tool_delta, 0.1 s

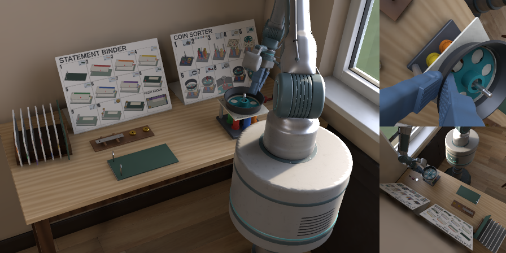R 283 945 1533, -25 91 -32, -55 -41 -73, 3. Base. Camera 1076, 2 59 81, 100 -3 0

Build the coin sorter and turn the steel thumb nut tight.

R500498504500500500497 B500500500
